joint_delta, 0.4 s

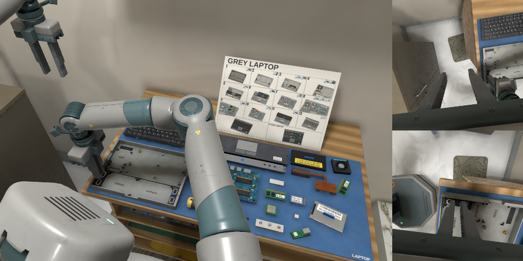R joints 98 -10 -98 82 -81 82 12, 514 206 873, 0 0 -100, 98 -19 0, 14. L joints 122 34 -105 60 112 -106 15, 699 340 1153, 0 -1 -100, -19 -98 1, 52. Torso joints 608. Base. Camera -56 -180 1696, 69 6 -72, 8 -100 0

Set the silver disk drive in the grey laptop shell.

R546609509638528502726510 L500499500500500500500500 B500500500
